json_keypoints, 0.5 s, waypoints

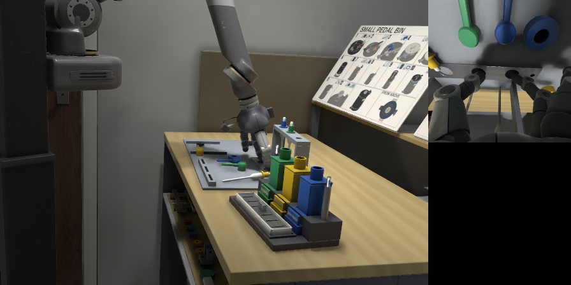R 577 -224 852, 29 -18 -94, 52 85 0, 56, tips 0 -43 176, 30 125 157, 0 36 177, -30 124 158. Base. Camera -449 -1146 1234, 64 73 -24, 76 -65 6
{"arm": {"points": [541.8, -201.4, 964.3, 556.9, -256.1, 851.9, 596.9, -191.1, 851.6], "thumb": [0.0, -43.1, 175.7], "index": [30.3, 124.7, 156.8], "middle": [0.0, 36.5, 177.4], "ring": [-30.3, 124.0, 157.7]}, "base": [0.0, 0.0, 0.000]}

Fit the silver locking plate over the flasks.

{"arm": {"points": [571.1, -150.0, 960.7, 589.8, -196.6, 847.6, 621.8, -145.8, 847.9], "thumb": [0.0, -34.8, 174.2], "index": [30.3, 117.8, 162.7], "middle": [0.0, 25.7, 175.4], "ring": [-30.3, 118.9, 161.8]}, "base": [0.1, 0.0, 0.000]}
